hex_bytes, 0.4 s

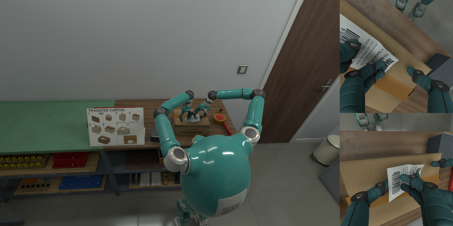R 263 967 1067, -35 94 -1, -94 -35 -1, 18, tips 0 -19 145, 12 16 147, -12 16 147. L 161 982 1058, -5 100 -3, -80 -6 -59, 46, tips 0 31 145, 12 -31 146, -12 -32 147. Base. Camera 1135, 3 66 75, 100 -4 0

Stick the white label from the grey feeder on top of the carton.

7FF6EB75167F7FD7F4DA3800818802800800800800800800800800800800800800890800800800800815805800818805800800800
